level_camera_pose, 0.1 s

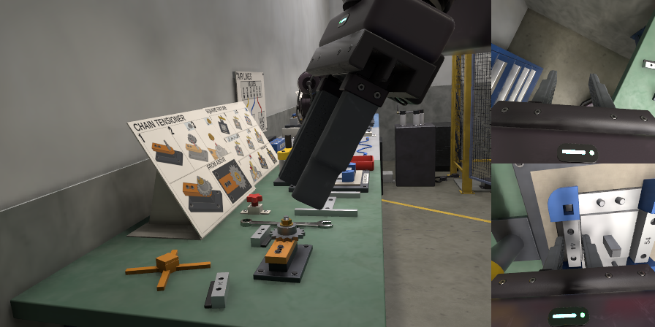R 200 280 1268, 0 100 0, 95 0 -31, 27. L 37 66 280, -50 87 -3, -7 0 100, 48. Base. Camera 319, -1 18 98, 100 8 0
R550570567500600500595500469027 L509516320450587497493500600048 B500500500

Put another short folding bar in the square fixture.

R550569567500600500595500470035
